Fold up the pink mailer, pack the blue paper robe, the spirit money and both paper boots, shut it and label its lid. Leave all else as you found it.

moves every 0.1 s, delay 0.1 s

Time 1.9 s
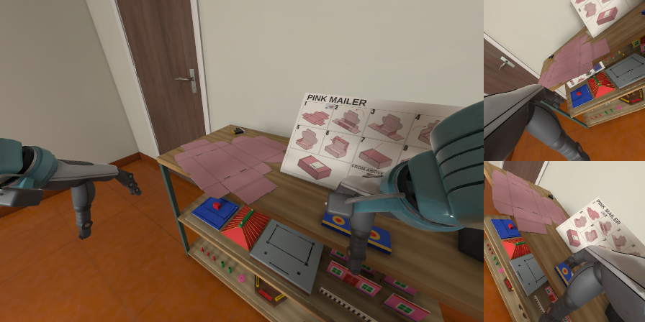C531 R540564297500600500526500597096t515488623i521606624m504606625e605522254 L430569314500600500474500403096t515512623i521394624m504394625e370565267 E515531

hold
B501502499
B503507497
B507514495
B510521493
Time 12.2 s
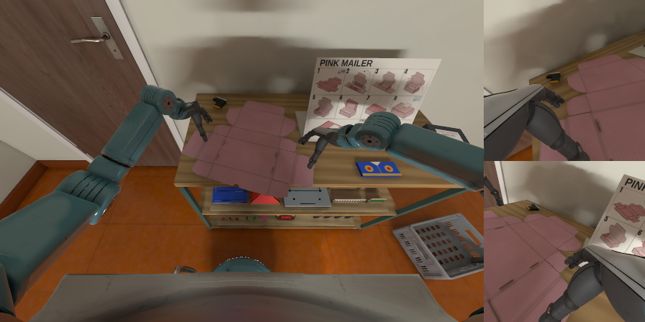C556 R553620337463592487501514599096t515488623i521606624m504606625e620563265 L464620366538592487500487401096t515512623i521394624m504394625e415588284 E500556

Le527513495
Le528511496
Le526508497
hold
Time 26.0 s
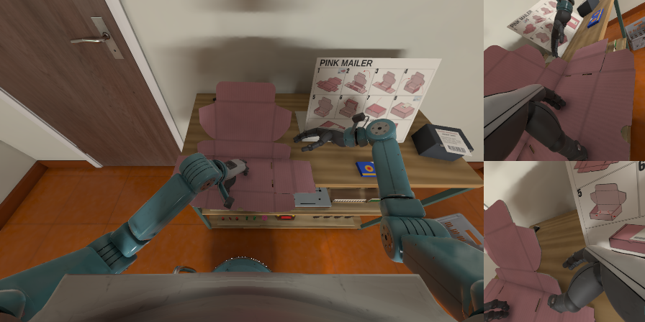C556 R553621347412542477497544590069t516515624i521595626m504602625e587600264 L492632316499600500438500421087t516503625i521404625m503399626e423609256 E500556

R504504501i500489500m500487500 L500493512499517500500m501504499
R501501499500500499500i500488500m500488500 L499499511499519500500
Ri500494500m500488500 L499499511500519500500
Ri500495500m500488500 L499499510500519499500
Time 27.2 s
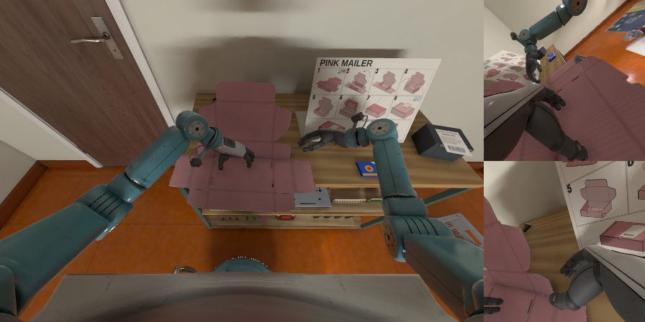C556 R555623347413544478502547588043t515518625i521576625m504577625e589599264 L491629330500600500400500492085t516503625i521404625m504403625e420594280 E500556

L501507506500510499500
L501510505500506500500
L501513504
L501515503
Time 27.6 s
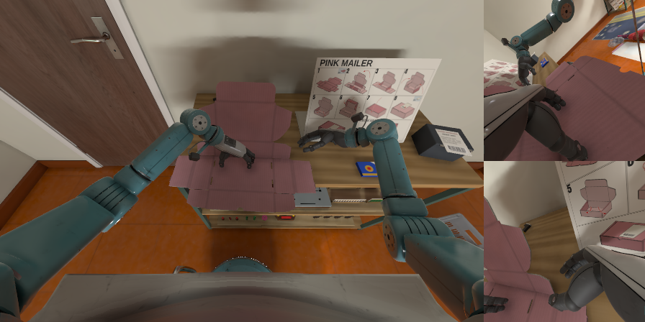C556 R555623347413544478502547588044t515517624i521576625m504576625e589599264 L492632332501600500400501502085t516503625i521404625m504403625e422593282 E500556

L502515502
L501512501500500501500t499499500
L499512501m499498501
Lt498495500m499497502
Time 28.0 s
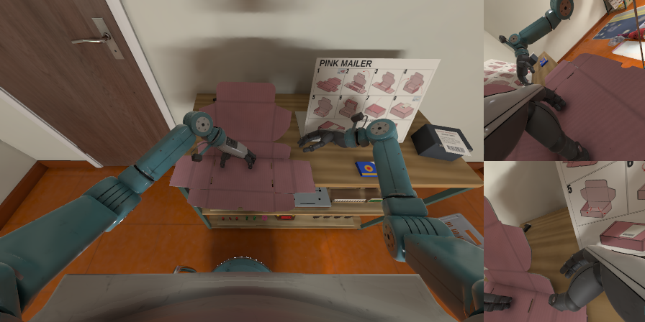C556 R555623347413544478502547588044t515517624i521576625m504576625e589599265 L493634334501600500400501502086t517506624i521404625m505406624e424593283 E500556

Lm498496502
Lt497493500
Lt497493501m498495502
R500501502 Lt496492501m498495502
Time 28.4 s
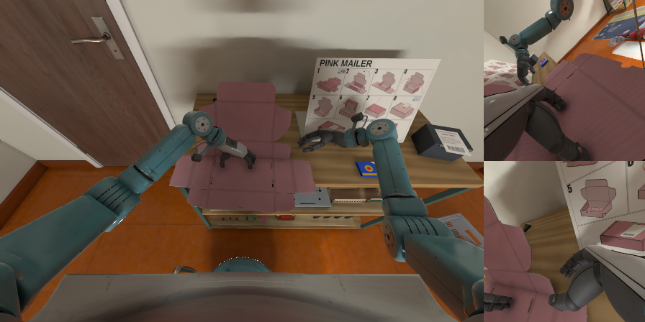C556 R555623347413544478502547588044t515517624i521576625m504576625e589599265 L493634334502600501400502502086t517506624i521404625m505405624e424593283 E500556

R500502503
Lt496492501m497494502
Lt496491501
Lt496490501
Lm497493502
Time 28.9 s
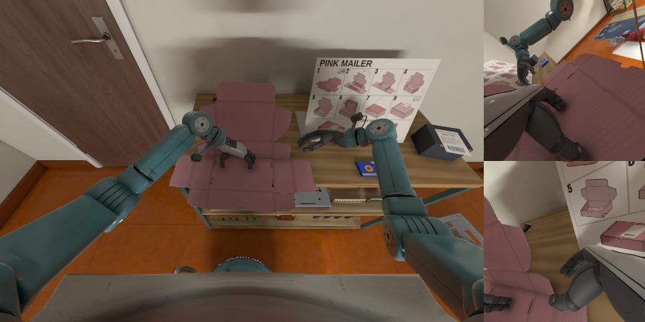C556 R555623348413544478502547588044t515517624i521576625m504576625e588599265 L493634334502600501400502502085t516505624i521404625m505405625e424593283 E500556

Lt496490502
R498504498499501500500
R492509493499503500500 Lt496490501m496492501
R482511491500504502500
R473508494501505506500
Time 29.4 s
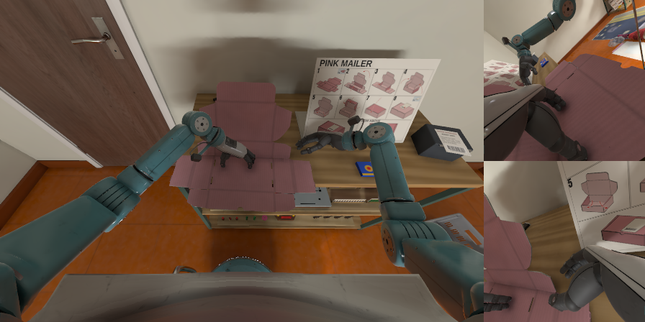C556 R552625346412544480504547588044t515517624i521576625m504576625e588600263 L493634334502600501400502502084t515503624i521404625m504404626e424593283 E500556

R473503494503503505500 Lm497493501
R481498489506500498500 Lt497492501
R489496484508497492500
R492495481510495488500
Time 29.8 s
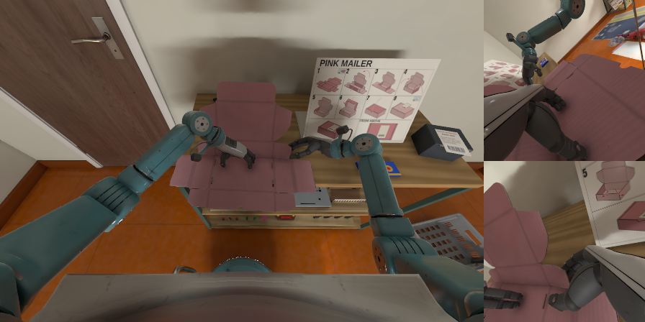C556 R542625340413546486506540592045t515517624i521577625m504576625e584606253 L493634334502600501400502502083t515502624i521404625m504404626e424593283 E500556

R492495481510494486500
R490495483509495485500 Lm497492500
R487497485509495485500i500498500 Lt498492501
R485498487509496484500
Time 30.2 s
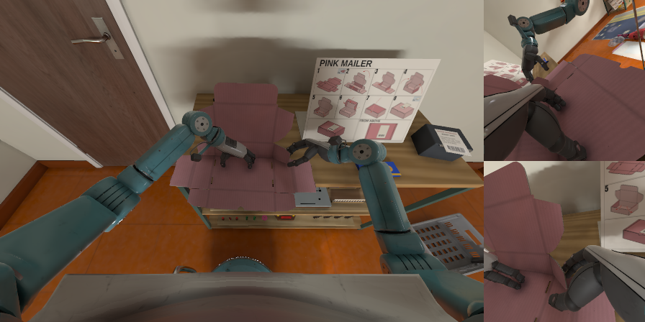C556 R539623333424564488506526596045t515517624i521578625m504576625e586607248 L493634334502600501400502502084t515502625i521404625m504403626e424593283 E500556

R484499488509496484500
R482500490508497484500i500498500 Lm498494500
R479501493508497484500 Lt498493500
R475502495508498484500 Lm499494500
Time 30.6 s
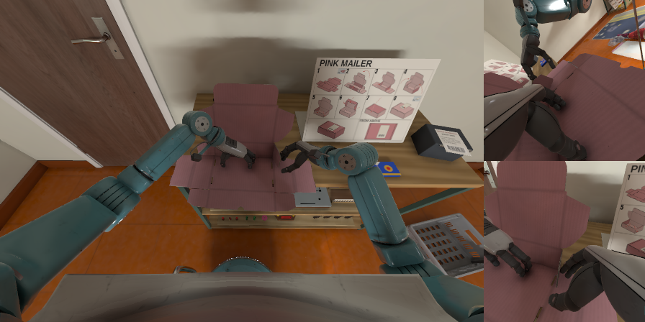C556 R532624328442582494506512599044t515517624i521576625m504576625e585608244 L493634334501600501400501502084t515502625i521404625m503402625e424593283 E500556

R471504500507499484500 Lm499495501
R469506506505499486500i501499500 Lt498493501
R470509513503499488500
R474512519501499491500 Lm499496501
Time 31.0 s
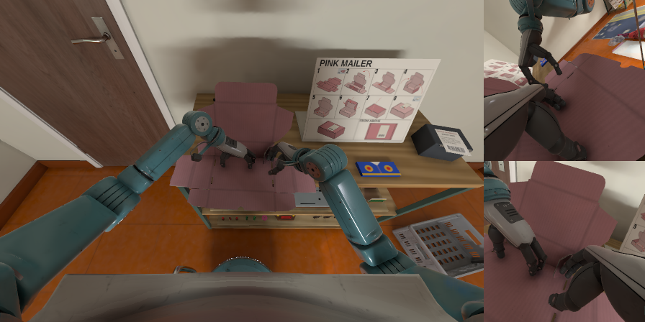C556 R520626330464593502506501600043t515517624i521575625m504576625e574610250 L493634334501600501400501502084t515503624i521404625m504402625e424593283 E500556

R481512519500500494500e486496521
R490508514500500497500i500501500e497495516
R497504507e503497508
R501501502i499501500 Lm499496501
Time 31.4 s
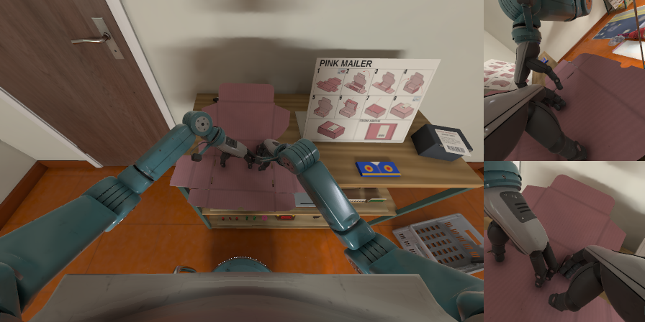C556 R514629335469595502505500600043t515517624i522575625m504576625e571609256 L493634334501600501400501502085t515503624i521404625m504402625e424593283 E500556

R506498497500500502500
R512493491500500503500i500501500 Lm500497502
R519488487500500505500
R525484487500500506500
